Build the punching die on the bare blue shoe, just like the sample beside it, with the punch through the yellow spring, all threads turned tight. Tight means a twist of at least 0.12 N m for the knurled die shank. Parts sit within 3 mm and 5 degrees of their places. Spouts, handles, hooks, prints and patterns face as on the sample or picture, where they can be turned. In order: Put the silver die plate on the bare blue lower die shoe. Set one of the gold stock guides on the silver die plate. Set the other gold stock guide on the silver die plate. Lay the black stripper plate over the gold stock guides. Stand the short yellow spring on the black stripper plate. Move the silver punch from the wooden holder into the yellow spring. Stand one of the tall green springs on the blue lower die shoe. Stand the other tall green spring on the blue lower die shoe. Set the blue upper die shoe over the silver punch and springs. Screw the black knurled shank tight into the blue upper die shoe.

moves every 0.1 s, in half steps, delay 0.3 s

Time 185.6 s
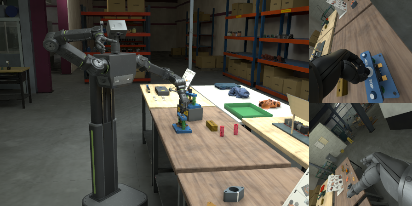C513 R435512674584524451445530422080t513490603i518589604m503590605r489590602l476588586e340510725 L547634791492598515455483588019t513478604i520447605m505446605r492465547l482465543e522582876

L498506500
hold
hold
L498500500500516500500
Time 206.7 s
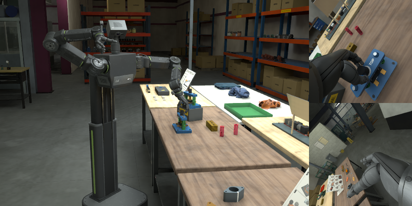C513 R435512674584524450445530422080t513490603i518589604m503590605r489590602l476588586e340510726 L547637791479598502403479512033t512483604i520438605m505438605r492466555l482467550e535558863

L497496507502366500500e516448406
L497496505502404500500
L497496503502448500500
hold
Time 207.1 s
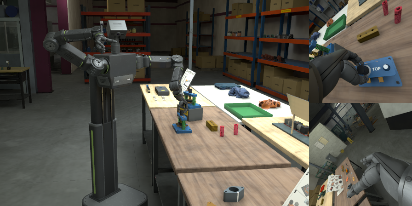C513 R435512674584524450445530422080t513490603i518589604m503590605r489590602l476588586e340510726 L547638791484598486424479439033t512483604i520438605m505438605r492466555l482467550e540553849

hold
hold
hold
L500502502t500495500i500505500m500504500e500496492
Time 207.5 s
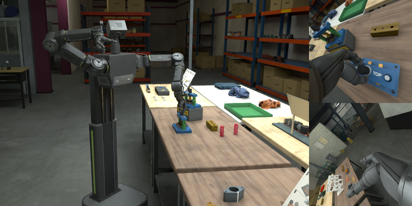C513 R435512674584524450445530422080t513490603i518589604m503590605r489590602l476588586e340510726 L547637791490598482447479417033t512483604i520438605m505438605r492466555l482467550e541549842

L503502503502502502500e501488494
L503502503502506502500t500495500i500505500m500504500e500492492
L501500504500516502500t500496500i500505500m500504500e500490498
L500500502500554500500t500501500i500505500m500504500
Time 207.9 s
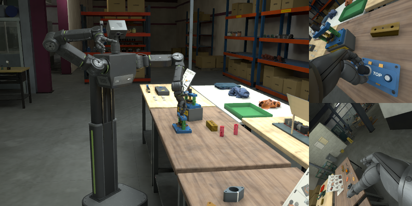C513 R435512674584524450445530422080t513490603i518589604m503590605r489590602l476588586e340510726 L547637791489598482447479418028t512481604i520440605m505440605r492466555l482467550e541549842

L500498500498594500500i500501500m500504500
L500500500500624500500t500496499i500502499m500501500
L500500498498636502500t501487497i499506498m500503498r500500498l500500499e488512574
L497500497500638500500t502480494i498510497m500507497l500500498e482538594
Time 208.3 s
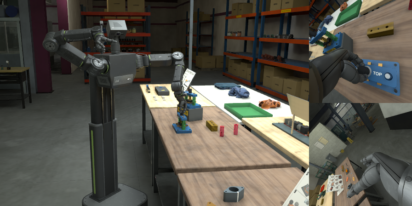C513 R435512673584524451445530422080t513490603i518589604m503590605r489590602l476588586e340510726 L548638791486598485434480428023t513480605i520445606m505444605r492466555l482467550e541547841

Re502500498 L497498497498638500500t502479493i498511496m500509496r500500497l501500498e473554607
L498498498498638500500t502481494l501499498e469546597
L498498498498638500500r500500498l501499498
L498498498498640500500i499511497r500500498l500500498e476512557
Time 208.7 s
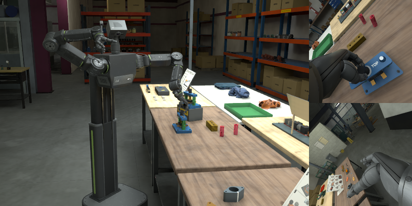C513 R435512674584524451445530422080t513490603i518589604m503590605r489590602l476588586e340510726 L548638791478598500403478495020t513477604i520445605m505444605r492466554l482467548e539548852

L496498499498640500500r500500498l500500498
L496498499498638500500e489504523
L496498499498638500500r500500498l500500498
L496498501498638500500
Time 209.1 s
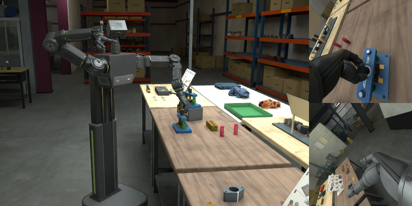C513 R435512674584524451445530422080t513490603i518589604m503590605r489590602l476588586e340510725 L548638791484597516429478567020t512477604i520445605m505444604r492466551l482466546e535554866

L494498501498638500500
L494498501498640502500r500499498l500499499
L494498501498640502500
L495498503499640504500
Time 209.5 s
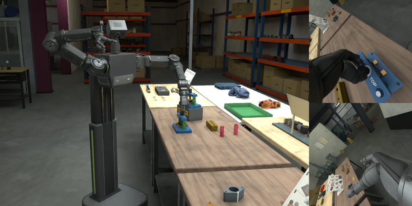C513 R435512674584524450445530422080t513490603i518589604m503590605r489590602l476588586e340510725 L548638791500597522499478597020t512477604i521445605m506444605r492466549l482466544e534554868

L495498503498640502500e521510438
L495498503498640502500e523500427
L495498505500640502500t503481494r500499499
L497498505500640500500e517492429
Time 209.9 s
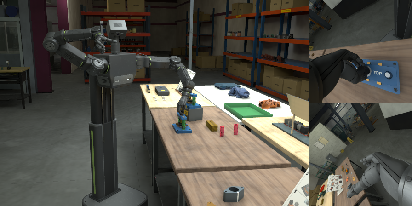C513 R435512674584524451445530422080t513490603i518589604m503590605r489590602l476588586e340510725 L548638791515598515570478568019t512477604i521446605m505444605r492465547l482465543e536556861

L499498504500640500500e513482431
L499498504500638500500e512466428
L501498504500638500500e510466434
L501498504500638500500e504464446
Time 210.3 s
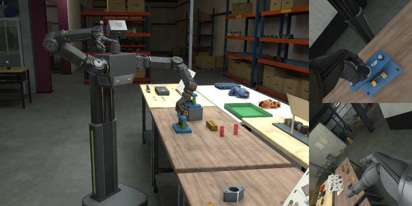C513 R435512674584524450445530422080t513490603i518589604m503590605r489590602l476588586e340510725 L547638791521598499598479495019t512477604i521446605m505444605r492464547l482465543e539556850

L501498504500632500500e502466454
L501498504500594500500
L500498502502552500500
hold
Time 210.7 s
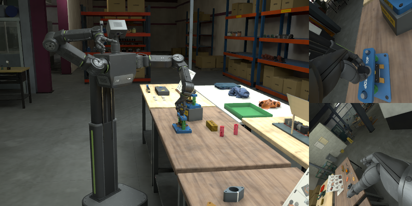C513 R435512674584524450445530422080t513490603i518589604m503590605r489590602l476588586e340510725 L547638791513598484564479426019t513477604i521446605m506445604r492464547l482465543e541551840

L498498502
hold
hold
hold
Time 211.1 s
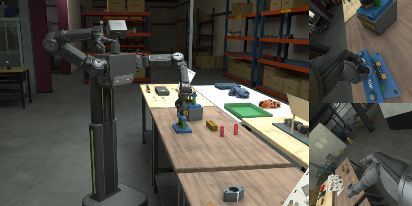C513 R435512674584524450445530422080t513490603i518589604m503590605r489590602l476588586e340510725 L548638791507598482537480409019t513477604i521446605m506445605r492464547l482465543e541548836

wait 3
L498498502498498498500t501490498i499505499m500505499
L498498502498496498500t501500500i500501500m500501500
L498498502498488500500t500501500i500499500m500499500
L498498502500476500500t500501500i500498500m500498500e500500500
L498498500500444500500t500501500i500498500m500497500
L496498499500410500500t500502500i500497500m500497500e499504515
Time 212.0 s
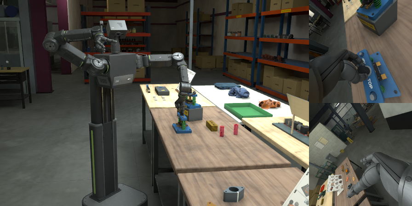C513 R435512674584524451445530422080t513490603i518589604m503590605r489590602l476588586e340510725 L547638791508598481538480410021t513478605i521445606m506445605r492464547l482465543e541548836

L496498499498386500500t500504500i500495500m500496500r500500502l500500501
L496498499498378500500i499496500r500501503l500501504
L496498499498376500500r500502506e496506544
L498498498498374500500l500501502
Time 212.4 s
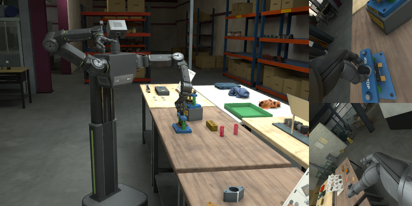C513 R435512673584524451445530422080t513490603i518589604m503590605r489590602l476588586e340510725 L547638791513598484561479423025t513480605i521442606m506441605r492464547l482465543e541549837

L498498498498374500500l500500501e492516563
Re502498500 L500498498500374500500r500500503l501501503e486528573
L500498498500376502500
L500500500498374500500l500500501
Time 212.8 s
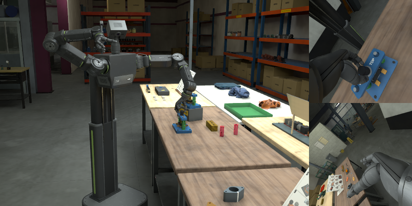C513 R435512674584524451445530422080t513490603i518589604m503590605r489590602l476588586e340510725 L547638791521598496596479483032t513483605i520439606m506439605r492466552l482466547e541550844

L500500500498374500500l500500501
L500498500498374500500
L502498498498376500500e479502552
L502498498498376500500
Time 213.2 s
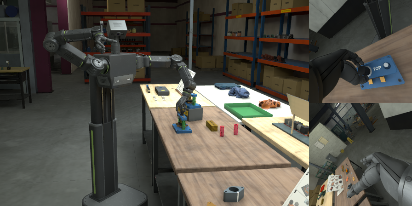C513 R435512674584524451445530422080t513490603i518589604m503590605r489590602l476588586e340510725 L547638791518598511583479552032t513483605i520439606m506439605r492466555l482467549e538553856

L502498500498374500500
L500498500496380501500
L500498500496414501500
hold
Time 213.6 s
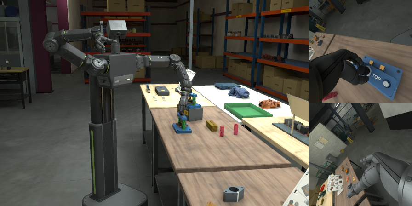C513 R435512674584524451445530422080t513490603i518589604m503590605r489590602l476588586e340510725 L548638791507598520527479594032t513483605i520439606m506439605r492466555l482467550e535553865

L500498500498484500500
hold
hold
hold
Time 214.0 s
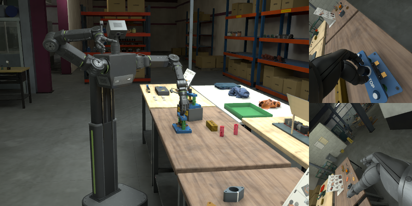C513 R435512674584524451445530422080t513490603i518589604m503590605r489590602l476588586e340510725 L548638791495598519475480595032t513483605i520439606m506439605r492466555l482467550e533554869

L496500501t500494500i500506500m500505500
L496500501502502500500
L496500499502506500500i500506500
L498500500502516500500t500495500i500506500m500505500
L496500501500548500500t500500499i500506500m499500500
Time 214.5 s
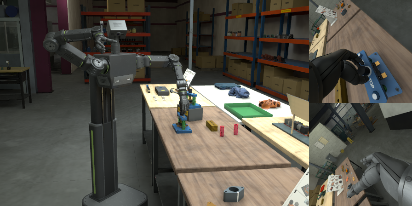C513 R435512674584524451445530422080t513490603i518589604m503590605r489590602l476588586e340510725 L548638791494598519473480594030t513482605i520440606m506440605r492466555l482467550e533554869

L496500501500582500500t500497499i499502499m500501500
L494500501502608500500t500491498i499504499m500503499r500500499l500500499
L496498501502620500500t501485497i499506498m500506498r500500497l500500498
L496498501500624502500t501484495i499508497m500507497l501500498
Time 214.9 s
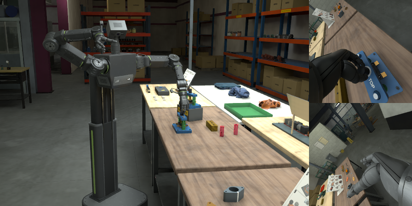C513 R435512674584524450445530422080t513490603i518589604m503590605r489590602l476588586e340510725 L547638791496598520482479596022t513479605i521446606m505444605r492466555l482467550e534553868

L496498501500624502500t501484495i498509497m500508497l501499498
L494498501500624502500r500500498l501499498e517510449
L495498503500624500500t500484496r500500498l500500498
L495498503500624500500r500500498l500500498e516502443
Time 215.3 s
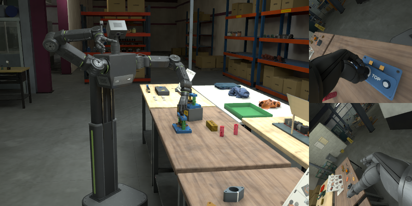C513 R435512674584524451445530422080t513490603i518589604m503590605r489590602l476588586e340510725 L547638791510598520544478587020t513477604i520446606m505444605r492466553l482467548e536555863

L497498503500622500500
L497498503500622500500t499484495i499508498r500500498l500500498e515494437
L499498504502624500500e514482433
L499498504502624500500e512468434
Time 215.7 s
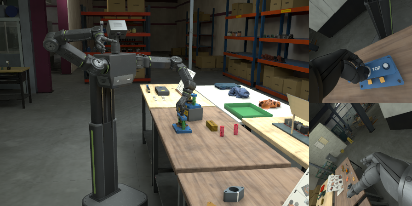C513 R435512674584524450445530422080t513490603i518589604m503590605r489590602l476588586e340510725 L547638791519598508590479537020t514478605i520446605m506445605r492466551l482467546e538556855

L499498504502618500500t494484495m500505498r499499499l500499499e507468441
L500498502502584500500
L498498500502546500500t490485495
hold
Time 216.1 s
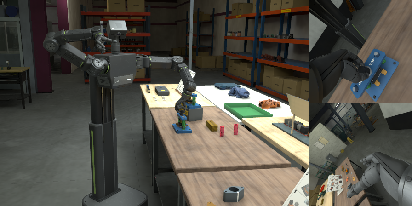C513 R435512674584524450445530422080t513490603i518589604m503590605r489590602l476588586e340511726 L547638791520598493593479469019t518477605i520446606m505446605r492466549l482467544e540554845

Lt488487496m500506498r500499499l500499499
L497500497500502498500
hold
hold
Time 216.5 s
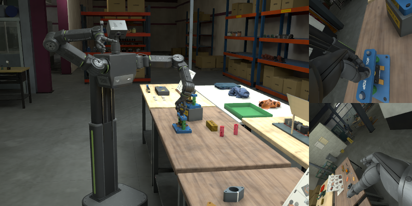C513 R435512674584523450445530422080t513490603i518589604m503590605r489590602l476588586e340510725 L547638792515598487576480438016t519475604i520448605m505445605r491466548l482466543e541552840

L496498499500500500500
hold
hold
hold
L495500495t493492498i500503499m500504499r500499500
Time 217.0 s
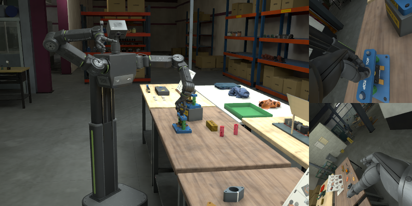C513 R435512674584524450445530422080t513490603i518589604m503590605r489590602l476588586e340510725 L547638792515598487576480438016t518475604i519448605m505445605r492465547l482465543e541552840

L495500495502498498500t499499500i500501500m500501500r500499500
L494500493501492496500t500501500i500499500m500499500r500501500
L495500495499482496500t499501500i500498500m500498500r500501500
L496500493499474496500t498502500i499498500m500498500
L496500493498468498500t498502500i499498500m500497500
L497500495500476498500t496505500i499493500m500495500r500500502l500501502
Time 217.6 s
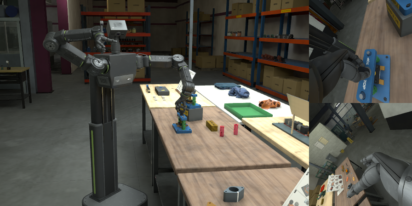C513 R435512674584524450445530422080t513490603i518589604m503590605r489590602l476588586e340510725 L547638792516598488577480439018t520476605i520447606m506444605r492464547l482465543e541552840

Lt494506500i500493499m500496500r500501505
Lt494505500l500502505
Lt496502500i501499500l500500503
Lt498500500r500500502l500500502
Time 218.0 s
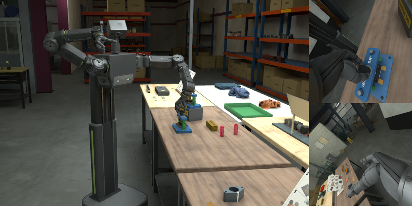C513 R435512674584524450445530422080t513490603i518589604m503590605r489590602l476588586e340510725 L547638790518598490585479452026t518480605i519442606m506441605r492465548l482465543e541552841

Li500501500r500500502l500500501
Lt500499500l500500501
Lt500496500i500504500m500503500r500500503l501501503
Lt500494500i500505500m500505500r500500502
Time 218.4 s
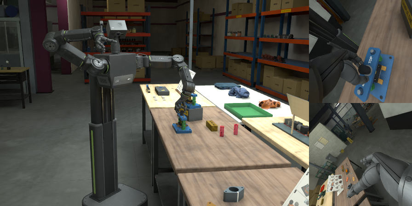C513 R435512674584524450445530422080t513490603i518589604m503590605r489590602l476588586e340510725 L547638790519598490586479453033t513484605i520438606m506438605r492466553l481466547e541552841

Li500505500
Lt500495500i500505500m500505500
Lt500495500i500501500m500505500
Lt500500499m500505500
Lt500498500i500502500m500501500
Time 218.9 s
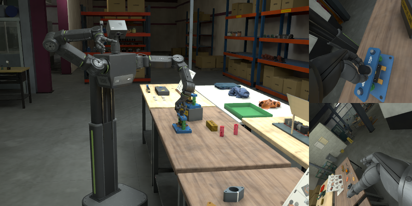C513 R435512674584524451445530422080t513490603i518589604m503590605r489590602l476588586e340510725 L547638790519598490586479453024t513479605i520442605m506443605r492466556l482467550e541552841

Lt501487496i499508498m499504498r500500499l500500499
Lt502477493i498512497m499508496r500500497l500500498
Lt502477492m499509496l501500498
Li498512496l501500498
Lt503478492m500509496r500500498l501500498
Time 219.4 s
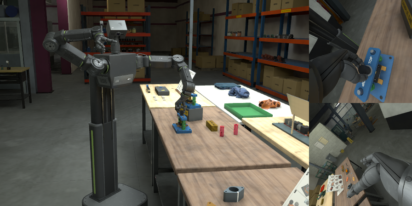C513 R435512674584524451445530422080t513490603i518589604m503590605r489590602l476588586e340510725 L547638790519598490586479453021t512478605i520443606m505446605r492466555l482467550e541552841

Lr500500498l500500498
L497498503498514498500r500500498l500500498
L497498503498526498500
L497498503500538498500r500500498l500500498e502494489
L498498502500542500500
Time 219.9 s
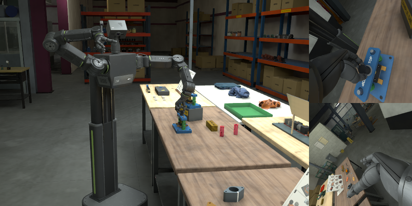C513 R435512674584524451445530422080t513490603i518589604m503590605r489590602l476588586e340510725 L547638790519598490586479453018t512476604i520444605m504447605r492466551l483467546e541552841

L499498504500544500500
L497498505500544500500t499475490i499515495m500509496r500499498l500499499
L497498505500542498500t498473489i499517495m500509496e500490490
L499498504500540498500t497472488i498518494m500509495e500482484
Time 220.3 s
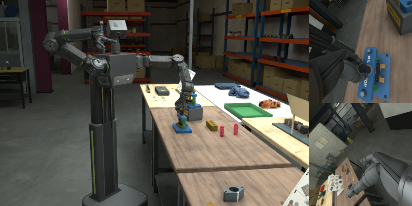C513 R435512674584524450445530422080t513490603i518589604m503590605r489590602l476588586e340510725 L547638790516598486574478436018t515476604i519443605m504448604r492466549l482467544e541552840

L499498504500530500500t496471488m500508496r499499499l500499499
Lt494471487
hold
Lt492472487r500499499l500499500
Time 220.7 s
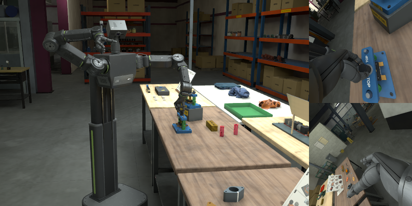C513 R435512673584524451445530422080t513490603i518589604m503590605r489590602l476588586e340510726 L546638790513598482557478421016t519476604i519443605m504450604r492466548l482466543e541551839

hold
Lt491472487
L499498504500504498500t495485496i500509498m501503499
L499498504500508498500t501500500i500501500m501500500
L499498504500510498500t500501500i500499500m500499500r500501500
L501500506500512498500t500501500i500498500m499498500
